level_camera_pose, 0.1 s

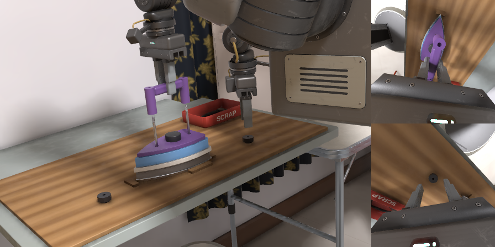R 115 383 1150, 0 100 0, 0 0 -100, 52. L -69 256 1043, 0 100 0, -65 0 76, 20. Base. Camera 1237, -3 31 95, 99 10 0
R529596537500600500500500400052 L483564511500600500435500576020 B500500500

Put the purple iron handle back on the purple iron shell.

R529596538 L483566511500600500435500576000
